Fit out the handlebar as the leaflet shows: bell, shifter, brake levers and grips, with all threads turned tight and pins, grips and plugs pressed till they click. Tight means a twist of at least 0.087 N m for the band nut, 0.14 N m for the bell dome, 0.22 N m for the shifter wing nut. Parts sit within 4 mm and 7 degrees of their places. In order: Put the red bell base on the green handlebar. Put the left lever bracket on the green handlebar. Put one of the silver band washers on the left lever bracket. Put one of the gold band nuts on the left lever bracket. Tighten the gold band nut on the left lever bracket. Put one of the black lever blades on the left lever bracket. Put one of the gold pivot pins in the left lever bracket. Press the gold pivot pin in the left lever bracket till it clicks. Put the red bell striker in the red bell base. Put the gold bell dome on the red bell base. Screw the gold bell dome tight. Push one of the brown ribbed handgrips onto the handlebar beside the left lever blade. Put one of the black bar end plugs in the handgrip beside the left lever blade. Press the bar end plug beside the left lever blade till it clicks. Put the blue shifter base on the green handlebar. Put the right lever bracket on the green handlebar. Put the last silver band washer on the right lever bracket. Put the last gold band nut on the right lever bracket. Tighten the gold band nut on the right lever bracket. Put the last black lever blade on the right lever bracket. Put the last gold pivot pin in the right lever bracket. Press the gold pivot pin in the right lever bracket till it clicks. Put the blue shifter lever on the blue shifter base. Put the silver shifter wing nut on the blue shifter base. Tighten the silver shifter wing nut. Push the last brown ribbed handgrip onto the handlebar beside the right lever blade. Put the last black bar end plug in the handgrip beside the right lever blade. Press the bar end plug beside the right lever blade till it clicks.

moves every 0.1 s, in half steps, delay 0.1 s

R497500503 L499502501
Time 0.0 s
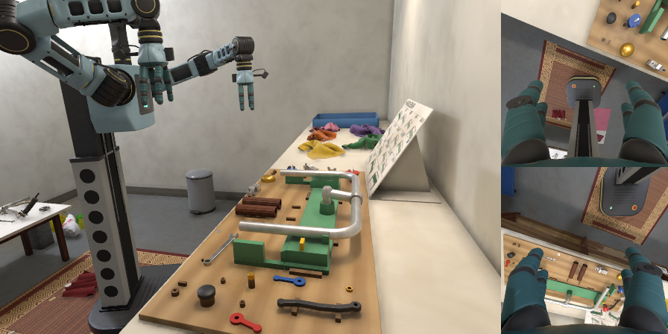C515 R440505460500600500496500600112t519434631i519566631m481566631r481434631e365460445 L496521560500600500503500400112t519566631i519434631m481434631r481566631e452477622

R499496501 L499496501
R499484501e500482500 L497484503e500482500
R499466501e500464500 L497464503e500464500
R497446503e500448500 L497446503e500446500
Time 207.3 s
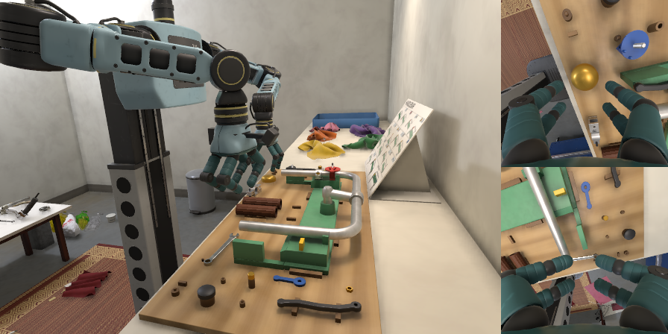C515 R491548388500600500444500417025t519479609i519520609m481520609r481479609e416477380 L511571516500600501583500444057t519537631i519463631m481463631r481536631e520497589

hold
R500500503
R501500504
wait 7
L500508506
L502516509
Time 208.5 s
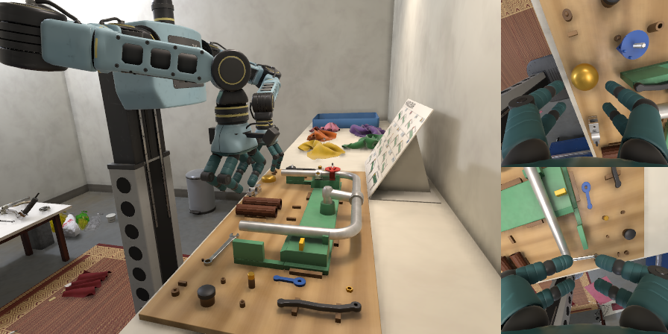C515 R491548389500600500444500417025t519479609i519520609m481520609r481479609e417477380 L511571516500600501583500444057t519537631i519463631m481463631r481536631e520497589

L506528513499498499500
L508538515
L508542515
L505542512
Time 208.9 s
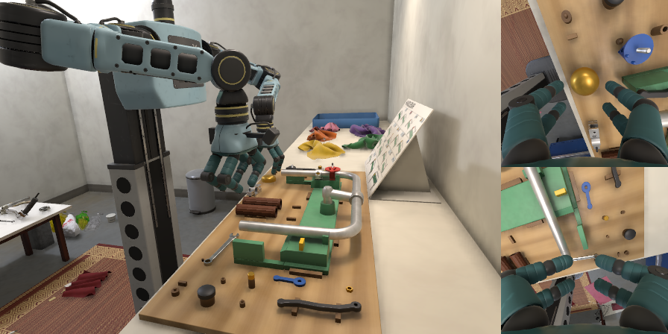C515 R491548389500600500444500417025t519479609i519520609m481520609r481479609e417477380 L512574518500600500583500444057t519537631i519463631m481463631r481536631e519498591

L504536507
L501532504
L500524503
L500518503500500500500
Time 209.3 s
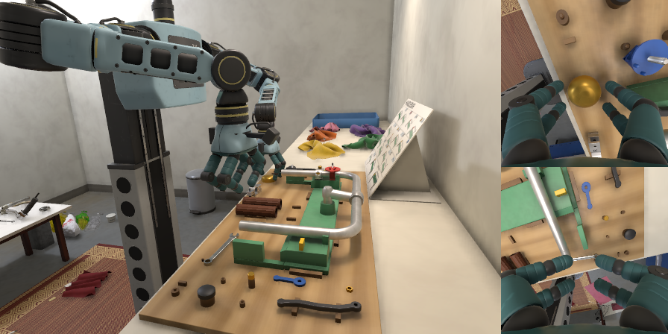C515 R491548389500600500444500417025t519479609i519520609m481520609r481479609e417477380 L512580519500600500583500445057t519537631i519463631m481463631r481536631e518500591

hold
L499506501
hold
hold
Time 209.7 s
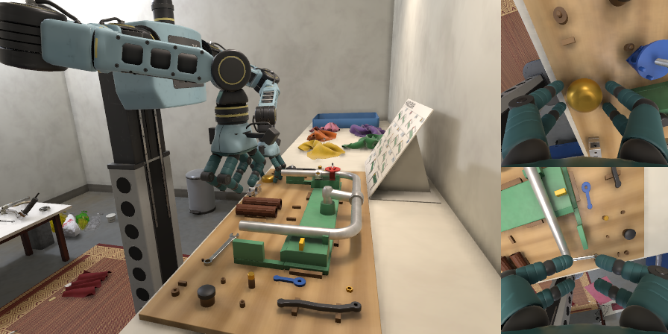C515 R491548389500600500444500417025t519479609i519520609m481520609r481479609e417477380 L513582519500600500583500445057t519537631i519463631m481463631r481536631e518500590

Lt500494500i500506500m500506500r500494500
Lt500488500i500512500m500512500r500488500
Lt500488500i500512500m500512500r500488500
Lt500497499i500505499m500505499r500495499
Lt500491498i500515496m500515496r500485496
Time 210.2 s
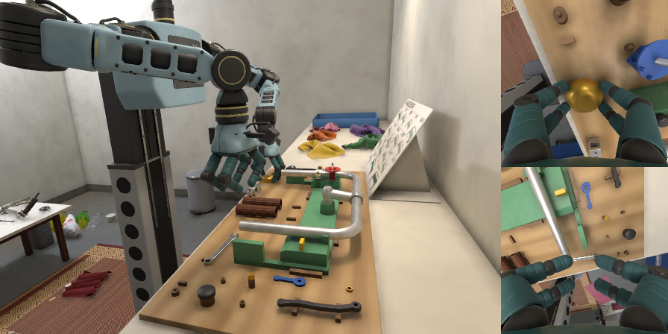C515 R491548389500600500444500417025t519479609i519520609m481520609r481479609e417477380 L513582519500600500583500445039t519527631i519472631m481472631r481528631e518500590

Lt500483495i500526491m500526491r500474491
Lt500479493i500531488m500531487r500469487
hold
hold
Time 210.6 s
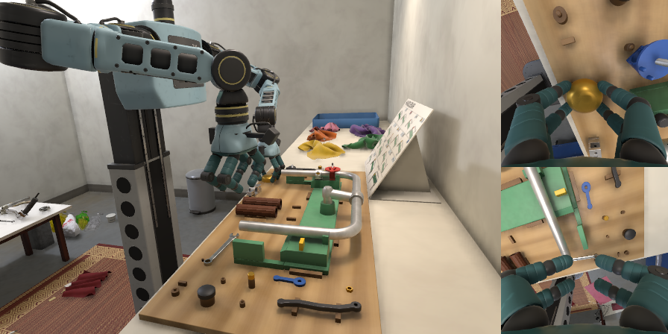C515 R491548389500600500444500417025t519479609i519520609m481520609r481479609e417477380 L513582519500600500583500445034t519525630i519474630m481475631r481525631e518501590

L499498501
L499492501
L500478500500498500500
L503458497500496500500
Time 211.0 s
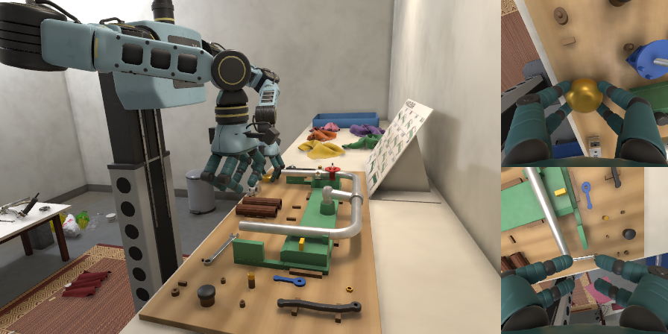C515 R491548389500600500444500417025t519479609i519520609m481520609r481479609e417477380 L513581519500600500583500445034t519524630i519474630m481475631r481525631e518500590

L509432495500492500500
L516408491500486500500e512458508
L520390487500480500500
L529386481500472500500
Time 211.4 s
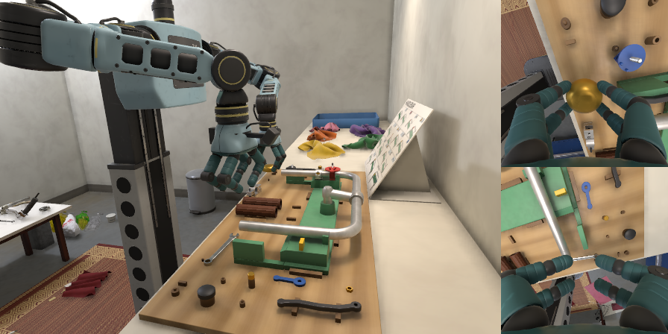C515 R491548389500600500444500417025t519479609i519520609m481520609r481479609e417477380 L514570518500600500586500449034t519524630i519474630m481475631r481525630e518497592

L542402472500458500500
L561424460500442500500
L582454447501424501500
L599476436500410500500
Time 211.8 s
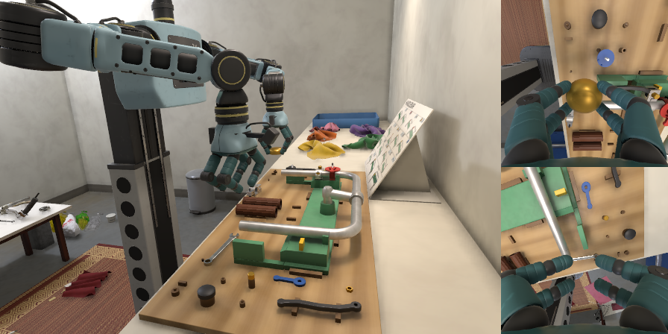C515 R491548389500600500444500417025t519479609i519520609m481520609r481479609e417477380 L522555513501600500596499471034t519524630i519474630m481475631r481525630e521491590

R499502501 L606490430500402500500
L611498428499398499500
L611500428499396499500e521504413
L612500427499394499500e518500405
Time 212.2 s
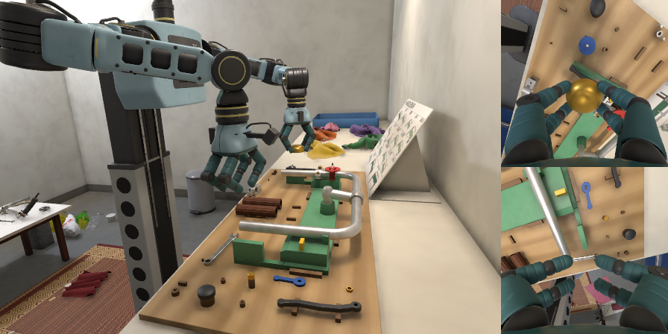C515 R491548389500600500444500417025t519479609i519520609m481520609r481479609e417477380 L539553502499600501597500523034t519524630i519474630m481475631r481525630e525492579

L614502426499394499500
L612504427500396497500
L608512431499400496500
L598520438499408496500
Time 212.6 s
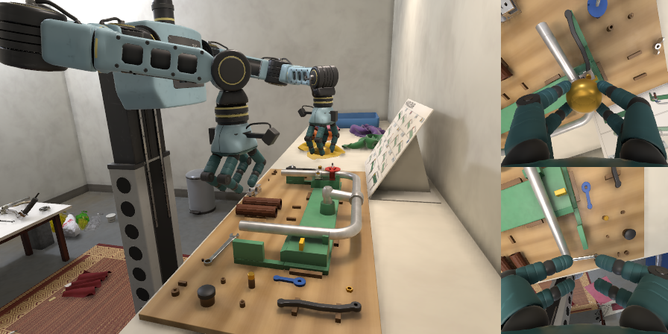C515 R491548389500600500444500417025t519479609i519520609m481520609r481479609e417477380 L557553490498600501569500573034t519524630i519474630m481475631r481525630e528492563

L577524451499426496500
L554526467499448496500
L530520483499470496500
hold
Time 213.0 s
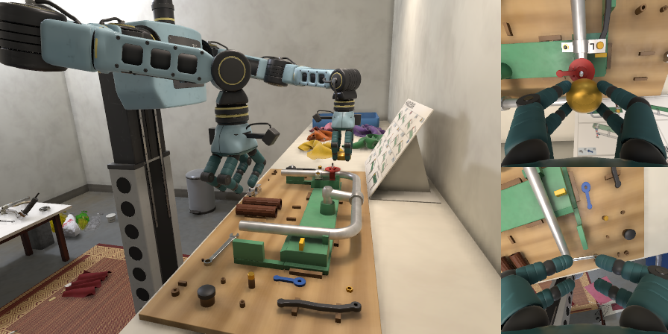C515 R491549388500600500444500417025t519479609i519520609m481520609r481479609e416477380 L569557482499600500536500593034t519524630i519474630m481475631r481525630e526492546

L506506500500494497500
hold
Lr501471488
Lr501471488
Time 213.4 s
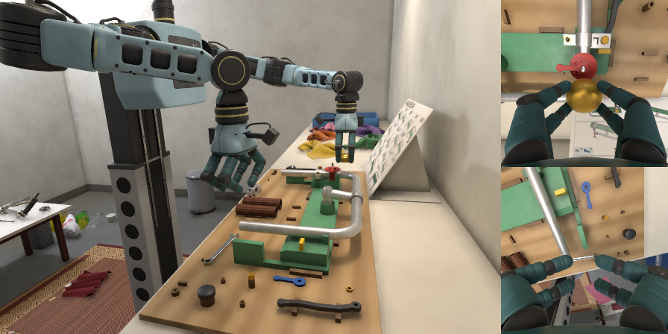C515 R491548389500600500444500417025t519479609i519520609m481520609r481479609e416477380 L570558482500600500532500595034t519524630i519474630m481475631r481525630e525493543

Lr501471488
Li501531487m501530487r501471488
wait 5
L494502503
L490502504
L480502508
L471502510
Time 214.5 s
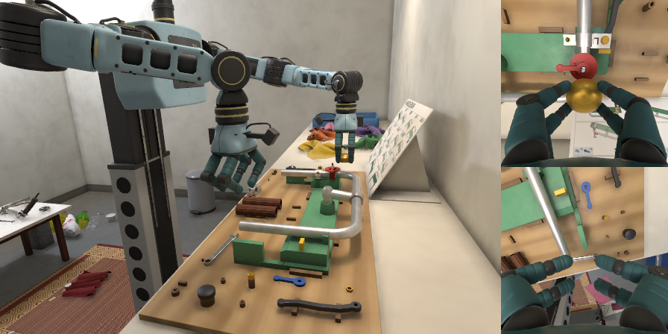C515 R491549389500600500444500417025t519479609i519520609m481520609r481479609e416477380 L570558482500600500532500595034t519524630i519474630m481475631r481525631e525493544

L465502513
L463504512
L467506511
L471506510
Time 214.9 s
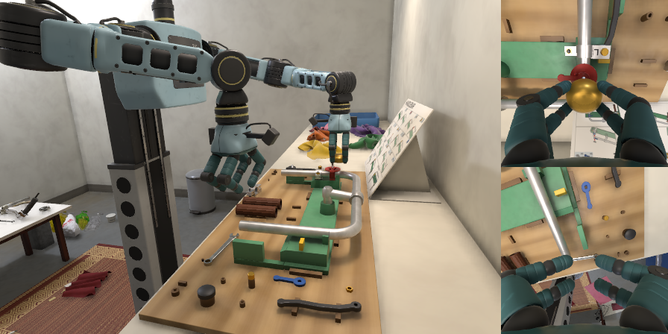C515 R491549389500600500444500417025t519479609i519520609m481520609r481479609e416477380 L565558483500600500532500595034t519524630i519474630m481475631r481525631e526494549

L480508508
L488510505
L494512503
L497512503
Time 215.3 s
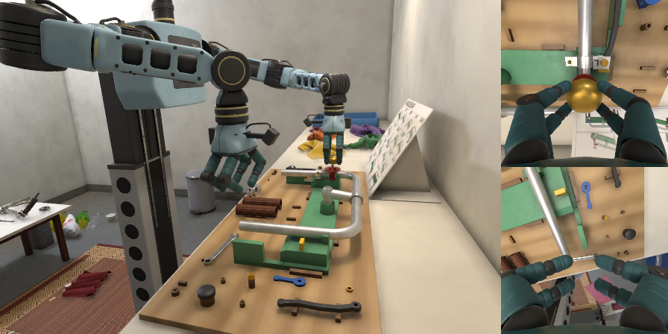C515 R491549389500600500444500417025t519479609i519520609m481520609r481479609e416477380 L562559484500600500532500595034t519524630i519474630m481475631r481525631e526495552

L499510501
hold
L499504501
Li501531487m501530487r501471488
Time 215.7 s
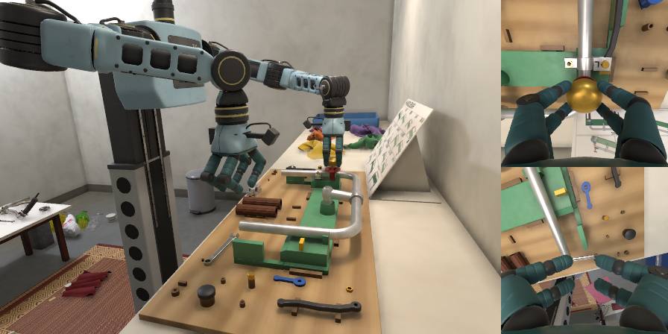C515 R491549389500600500444500417025t519479609i519520609m481520609r481479609e416477380 L562561484500600500532500595034t519524630i519474630m481475631r481525631e526495551

Li501531487m501530487r501471488
Li501531487m501530487r501471488
Lt499482494i501531487m501530487r501471488
Li501531487m501530487r501471488
Li501531487m501530487r501471488
L500502503i501531487m501530487r501471488
L500504503i501531487m501530487r501471488
L498506504i501531487m501530487r501471488
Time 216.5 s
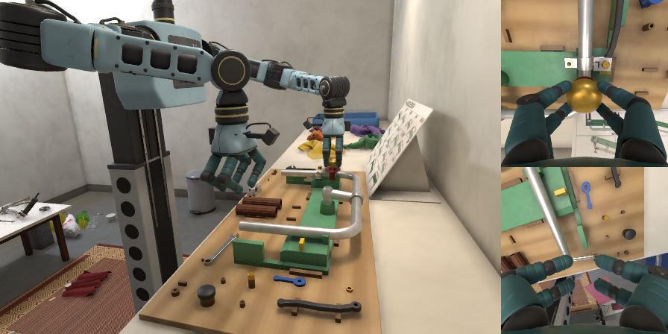C515 R491549389500600500444500417025t519479609i519520609m481520609r481479609e416477380 L562561484500600500532500595034t519525630i519474630m481475631r481525631e526495551

L497508503i501531487m501530487r501471488
Li501531487m501530487r501471488
L499506501i501531487m501530487r501471488
Li501531487m501530487r501471488
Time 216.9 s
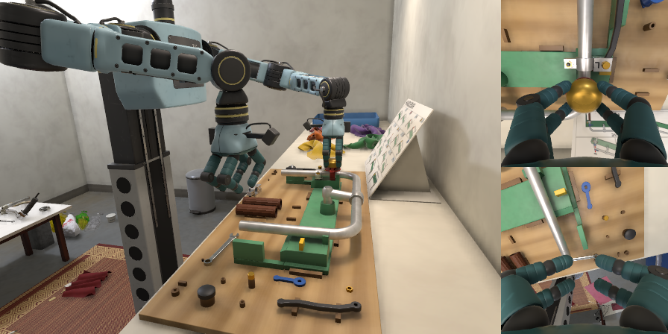C515 R491549389500600500444500417025t519479609i519520609m481520609r481479609e416477380 L561562484500600500532500595034t519525630i519474630m481475631r481525630e526496551

Li501531487m501530487r501471488
Li501531487m501530487r501471488
Li501531487m501530488r501471488
Li501531487m501530488r501471488
Li501531487m501530487r501471488
L499504501499504499500t499483495i502528489m502528489r502473490
L499504501499522499500t499486496i502525491m502524491r502477492
L499504501500546500500t499488497i502522492m502522493r502479493
L499504501500582500500t499489497i502520493m502520494r502481494
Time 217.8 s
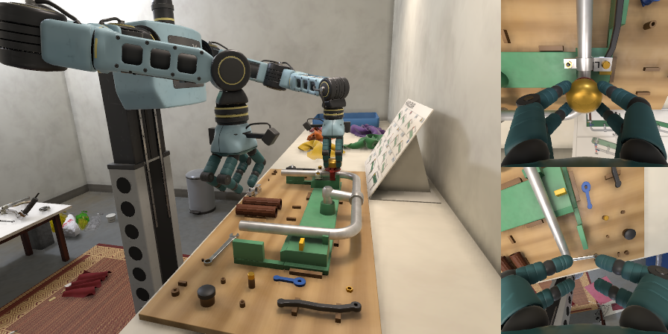C515 R491548389500600500444500417025t519479609i519520609m481520609r481479609e417477380 L561562484500600500535500594034t519525630i519474630m481475631r481525631e526496552

L499504501500612500500t500490497i502519494m502518494r502483494
L499504501500632500500t500490498i502518495m502517495r502483495
L499504501500642500500i502517495m502516495r502484495
L499504501500644500500t499491498i502516495m502516495r502484495
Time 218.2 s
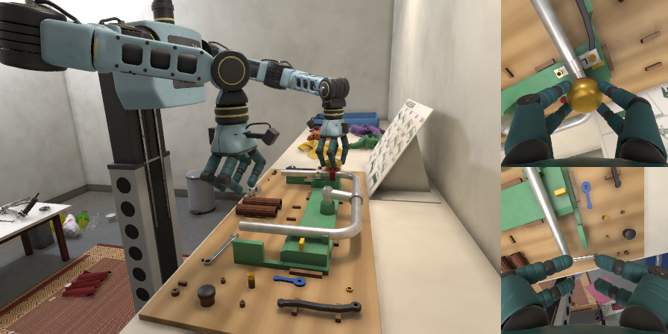C515 R491549389500600500444500417025t519479609i519520609m481520609r481479609e417477380 L561562484500600500577500564035t519525630i519474630m481475631r481526631e526495551

L499504501500646500500i502516496m502515496r502485496
L499504501500646500500i502515496m502515496r502485496
L499504501500646500500i502515496m502515496r502485496
L499504501499646501500i502515496m502515496r502485496
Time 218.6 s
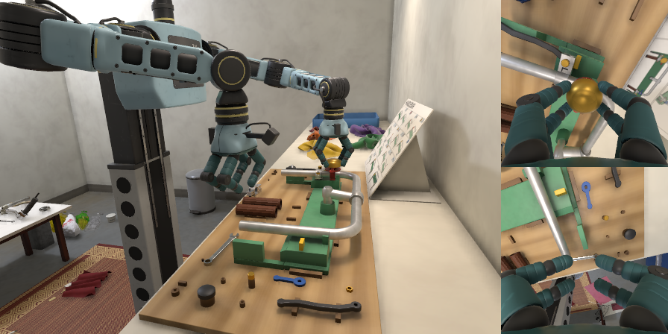C515 R491548389500600500444500417025t519479609i519520609m481520609r481479609e417477380 L562562484500600500600500491035t518526630i519474630m481475631r481526631e527493551

L499504501499646501500i502515496m502515496r502485496
L499504501499646501500i502515496m502514496r502485496
L499504501499646499500i502515496m502515496r502485496
L499504501499646499500i502515496m502515496r502486496
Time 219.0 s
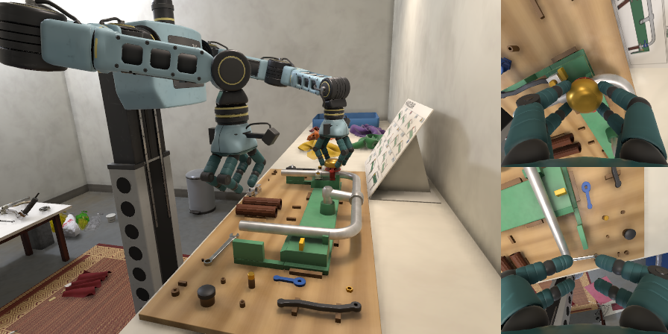C515 R491548389500600500444500417025t519479609i519520609m481520609r481479609e417477380 L562562484499600500563501423035t518526630i519474630m481474631r481526631e527492551

L499504501499646499500i502515496m502515496r502486496
L499504501500646500500i502515496m502514496r502486496
L499504501500648500500i502515496m502514496r502486496
L499504501499648501500i502515496m502514496r502486496
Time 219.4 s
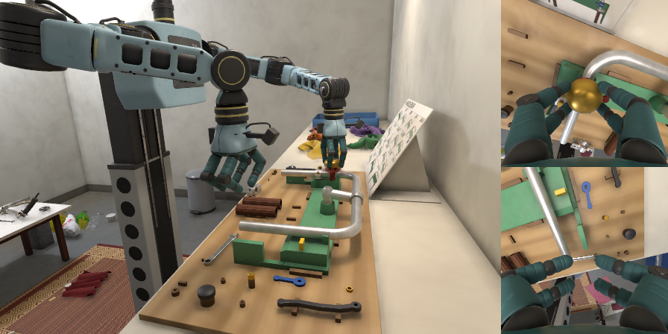C515 R491548389500600500444500417025t519479609i519520609m481520609r481479609e417477380 L562562484500600500490500401035t518526630i519474630m481474631r481526631e527491551

L499504501499646501500i502515496m502515496r502486496
L499504501499646501500i502515496m502515496r502486496
L499504501500646500500i502515496m502515496r502486496
L499504501500646500500i502515496m502515496r502486496
